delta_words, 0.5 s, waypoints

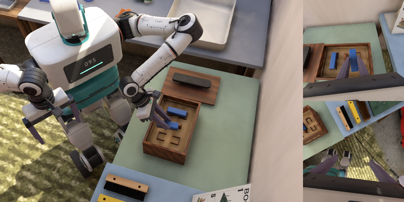R -330 853 491, 0 100 0, -80 0 -60, 128. L 49 1025 614, 56 82 -11, -20 0 -98, 27. Base. Camera 1190, -1 81 58, 100 2 0

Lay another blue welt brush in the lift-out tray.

R left 1 L right 6 down 20 near 18 cw 7 close 27 B500500500
